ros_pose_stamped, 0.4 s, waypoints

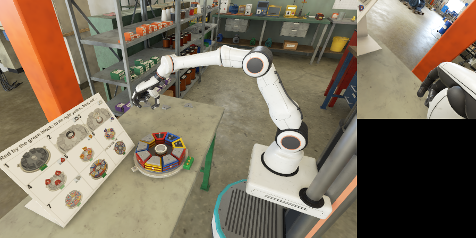R 799 -4 70, 1 2 -100, 97 25 1, 34, tips 22 28 161, 22 105 163, 9 62 105, -14 57 94, -30 56 84. Base. Camera 264 788 660, 32 -75 -58, -92 -39 0
pose: {position: {x: 0.7987, y: -0.0043, z: 0.0699}, orientation: {x: -0.611, y: -0.792, z: -0.012, w: 0.004}}
gripper: {position: 0.0339}
thumb: {thumb_x: 0.0217, thumb_y: 0.0283, thumb_z: 0.1612}
index: {index_x: 0.0223, index_y: 0.1048, index_z: 0.1626}
middle: {middle_x: 0.0092, middle_y: 0.0622, middle_z: 0.1054}
ring: {ring_x: -0.0139, ring_y: 0.0572, ring_z: 0.0936}
little: {little_x: -0.0301, little_y: 0.0558, little_z: 0.0843}
base: {forward: 0.0000, left: 0.0000, turn_left: 0.000}

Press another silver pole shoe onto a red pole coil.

pose: {position: {x: 0.8481, y: -0.1001, z: 0.0459}, orientation: {x: -0.624, y: -0.781, z: -0.011, w: -0.008}}
gripper: {position: 0.0336}
thumb: {thumb_x: 0.0219, thumb_y: 0.0281, thumb_z: 0.1612}
middle: {middle_x: 0.0092, middle_y: 0.0622, middle_z: 0.1047}
ring: {ring_x: -0.0140, ring_y: 0.0574, ring_z: 0.0932}
little: {little_x: -0.0302, little_y: 0.0563, little_z: 0.0837}
base: {forward: 0.0002, left: 0.0000, turn_left: 0.000}
